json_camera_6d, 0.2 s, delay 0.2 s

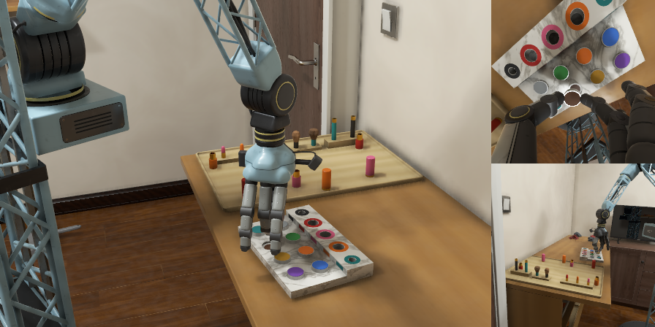R 55 119 1236, 4 92 39, -28 39 -88, 28, tips 0 -28 176, 30 95 176, 0 23 178, -30 95 176. Camera 690, -4 -91 -41
{"arm": {"position": [0.055, 0.119, 1.236], "rotation": [0.960, 0.075, -0.269, -0.277, 0.387, -0.880], "gripper": 0.028, "thumb": [0.000, -0.028, 0.176], "index": [0.030, 0.095, 0.176], "middle": [0.000, 0.023, 0.178], "ring": [-0.030, 0.095, 0.176]}}

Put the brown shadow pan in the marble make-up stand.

{"arm": {"position": [0.050, 0.135, 1.236], "rotation": [0.960, 0.076, -0.268, -0.277, 0.381, -0.882], "gripper": 0.013, "thumb": [0.000, -0.018, 0.173], "index": [0.030, 0.094, 0.176], "middle": [0.000, 0.008, 0.173], "ring": [-0.030, 0.094, 0.176]}}
